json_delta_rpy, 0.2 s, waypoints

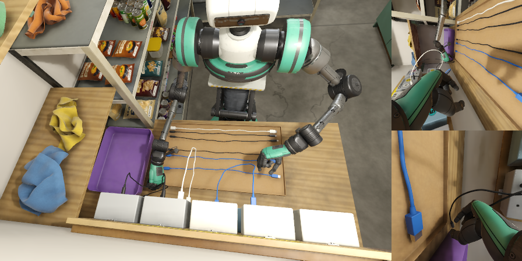R 598 -338 39, 42 -60 -69, 81 58 -1, 8, tips 15 31 125, 15 64 126, 7 43 75, -10 40 66, -22 39 59. L 466 173 161, 71 -11 -70, 15 99 0, 16, tips 15 -25 125, 15 -69 125, 7 -44 74, -10 -40 66, -21 -39 59. Base. Camera 699 50 1034, -38 -21 -90, -20 97 -14

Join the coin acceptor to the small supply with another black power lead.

{"right": {"position": {"x": 36.9, "y": -10.8, "z": -3.2}, "rotation": {"roll": 0.1, "pitch": -0.2, "yaw": 0.2}, "thumb": {"thumb_x": 0.1, "thumb_y": -0.8, "thumb_z": 0.0}, "index": {"index_x": -0.1, "index_y": -0.1, "index_z": 0.0}, "middle": {"middle_x": 0.0, "middle_y": 0.4, "middle_z": -0.5}, "ring": {"ring_x": 0.0, "ring_y": -0.1, "ring_z": 0.1}, "little": {"little_x": 0.1, "little_y": 0.0, "little_z": 0.0}}, "left": {"position": {"x": 0.1, "y": 0.3, "z": 0.4}, "rotation": {"roll": -0.7, "pitch": 0.2, "yaw": -0.6}, "thumb": {"thumb_x": 1.7, "thumb_y": 0.0, "thumb_z": -0.9}, "index": {"index_x": -0.1, "index_y": -0.1, "index_z": 0.4}, "middle": {"middle_x": 0.0, "middle_y": 0.4, "middle_z": -0.5}, "ring": {"ring_x": 0.0, "ring_y": 0.0, "ring_z": -0.1}, "little": {"little_x": 0.7, "little_y": 1.4, "little_z": -1.6}}, "base": {"forward": 0.1, "left": 0.0, "turn_left": 0.0}}
